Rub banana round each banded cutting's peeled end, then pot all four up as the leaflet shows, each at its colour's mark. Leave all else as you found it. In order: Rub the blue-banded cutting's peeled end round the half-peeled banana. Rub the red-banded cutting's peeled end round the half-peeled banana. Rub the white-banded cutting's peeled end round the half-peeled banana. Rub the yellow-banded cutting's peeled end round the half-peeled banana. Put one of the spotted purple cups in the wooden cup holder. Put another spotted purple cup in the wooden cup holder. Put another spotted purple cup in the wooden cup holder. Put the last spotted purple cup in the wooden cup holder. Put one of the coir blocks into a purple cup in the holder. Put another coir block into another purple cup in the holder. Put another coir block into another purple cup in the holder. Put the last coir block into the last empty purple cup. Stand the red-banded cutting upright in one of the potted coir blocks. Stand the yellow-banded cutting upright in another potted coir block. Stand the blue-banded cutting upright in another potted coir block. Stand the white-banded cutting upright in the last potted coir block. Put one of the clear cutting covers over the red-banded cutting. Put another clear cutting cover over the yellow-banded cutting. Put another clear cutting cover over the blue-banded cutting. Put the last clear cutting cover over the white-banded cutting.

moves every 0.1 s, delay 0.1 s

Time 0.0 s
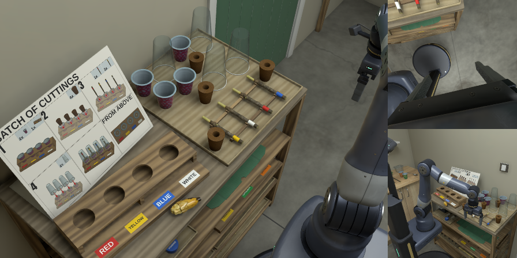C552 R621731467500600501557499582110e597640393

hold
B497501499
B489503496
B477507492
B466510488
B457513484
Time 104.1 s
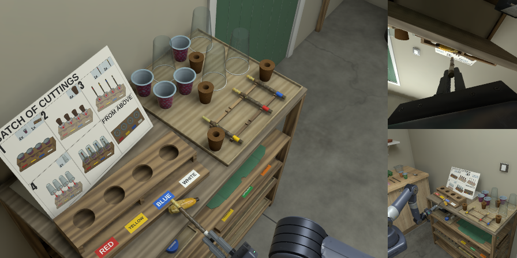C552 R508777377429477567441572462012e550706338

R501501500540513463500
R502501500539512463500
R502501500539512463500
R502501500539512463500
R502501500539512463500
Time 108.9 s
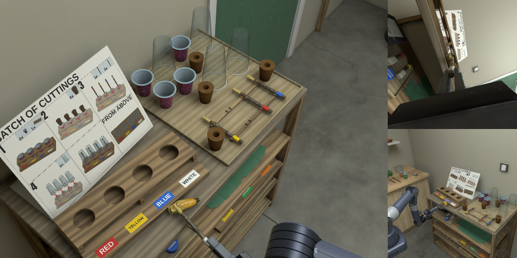C552 R509783377429477567526404495012e548712338

hold
R501499500499500501500
hold
hold
R501500500485495514500
R502500501469490529500
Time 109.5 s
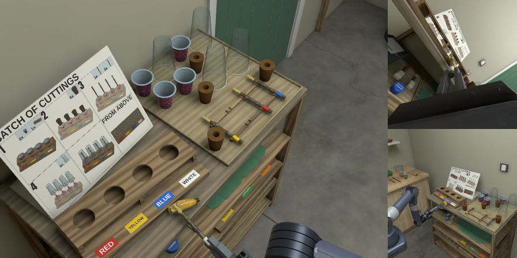C552 R509783376429477567534406504012e548712338

R502499501463489535500
R501500501463489535500
R501500500463489535500
R501500500463488535500
R501500500462488535500
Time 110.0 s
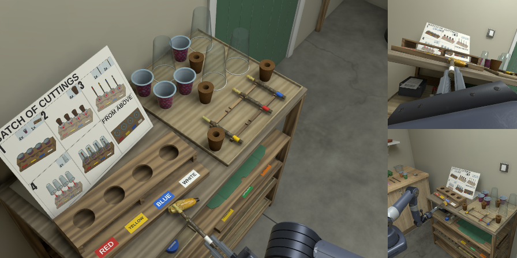C552 R509783377429477567570467563012e548712338

R501500501463488535500
R501500501464489534500
R501500500466490532500
R501499500478493520500
R501499500492497507500
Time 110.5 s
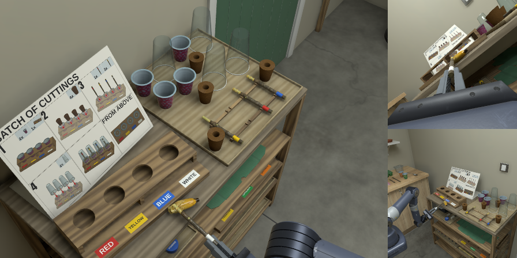C552 R509784377429477567549553570012e549713339

hold
R501500500
hold
hold
R501499500484495514500
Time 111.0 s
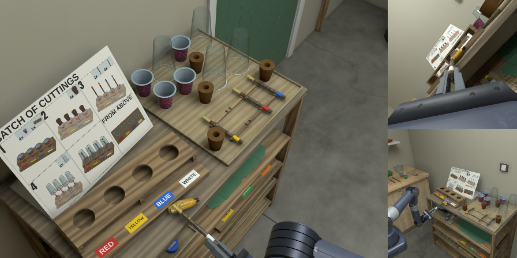C552 R509784377429477567547556569012e549713339

R501500500469491529500
R501500500463489534500
R500500500463489535500
R500499500463489535500
R500499500463489534500
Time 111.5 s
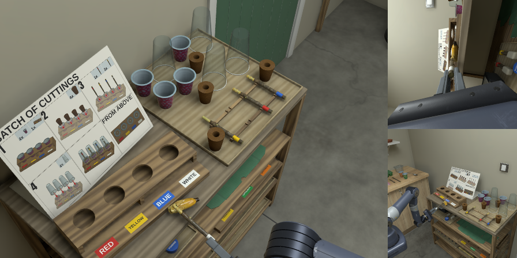C552 R509784377429477567494596526012e548713338

R501499500463489534500
R501499500463489535500
R501500500464489535500
R501500500464489534500
R501499500463489535500
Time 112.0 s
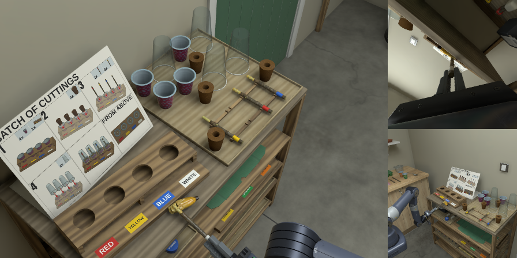C552 R509784376429477567439567458012e548713338

R501498500465489533500
R501499500478493520500
hold
hold
hold
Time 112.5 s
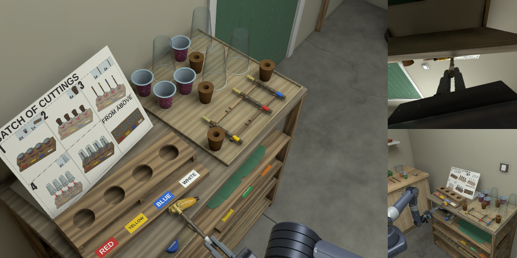C552 R509784376429478567430518431012e548712338

R501498500
hold
R501497500
R501496499
R502493499
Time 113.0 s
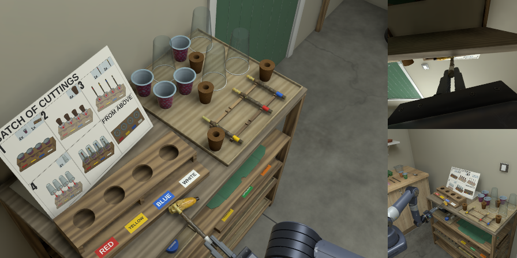C552 R509783376429478567430518431012e549711338

R502490499
R503486498500500501500
R504485497
R503489498
hold
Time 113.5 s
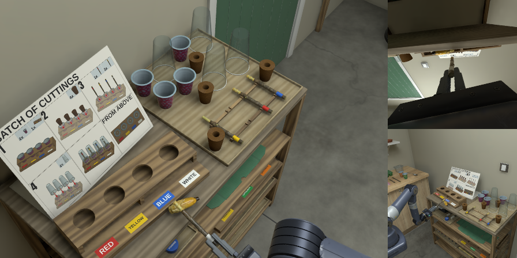C552 R510777375429478567430518431012e549706337

hold
hold
R499487498500504496500
R499476498503507490500
R501472502514509480500
R504474510526510470500
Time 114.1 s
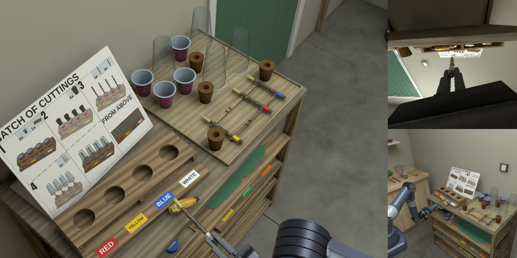C552 R510770375432482571428529437012e552695333

R507480517531509466500
R509486522532509465500
R510492526533509464500
R510497527533508464500
R511500528533507465500
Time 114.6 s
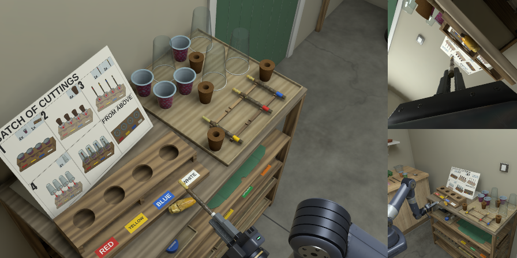C552 R513763386433484573462591486012e558688342

R512500529534507464500
R512500529534507464500
R512500529534507464500
R512500528534507464500
R512499528534507465500
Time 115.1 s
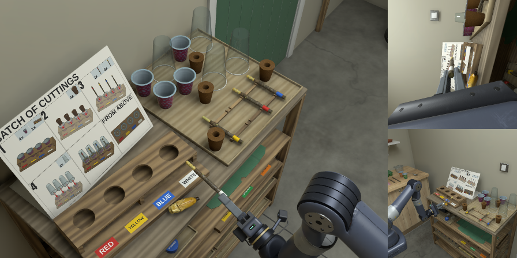C552 R519763401432483571528584547012e566689357

R513498529533506465500
R513498529533505465500
R513498529534505465500
R513498530535505464500
R513497529534504465500
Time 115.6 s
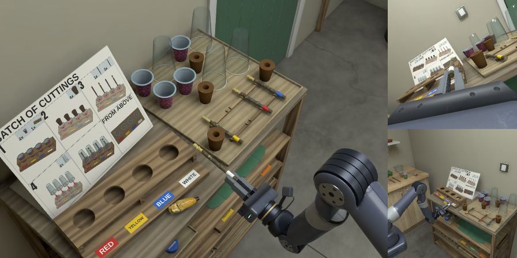C552 R525763418429484568568507573012e578688369

R513497528534504466500
R514497529535504465500
R513496528535504466500
R513495528535503465500
R512495528534503466500
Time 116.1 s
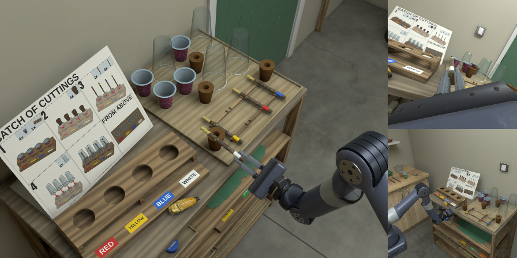C552 R532761433425488565549425544012e590686377

R512494529535503465500
R511495527535502466500
R511495527536502465500
R511495527536502466500
R511495527535501466500
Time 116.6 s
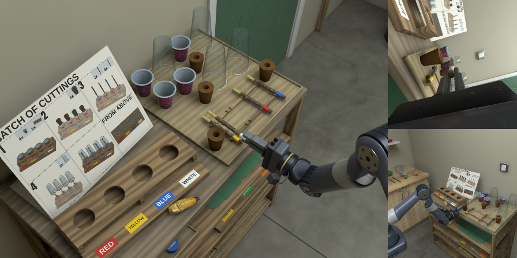C552 R538759449423496563489403481012e599684381

R511495527536501466500
R510496525536501466500
R510499525535500466500
R509503524535500467500
R509509523535500468500
